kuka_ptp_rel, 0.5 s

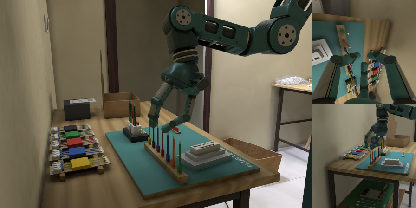R joints 10 23 81 18 -112 19, 569 -45 134, 51 -1 -86, 75 -48 45, 21, tips 0 -19 152, 16 10 152, -16 9 152. Torso joints 800. Base. Camera 779 470 302, -36 -91 -21, -93 37 -1

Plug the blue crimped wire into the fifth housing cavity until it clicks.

PTP_REL {A1 1.21, A2 5.89, A3 -10.56, A4 8.85, A5 0.32, A6 18.82}
GRIP(21.8)
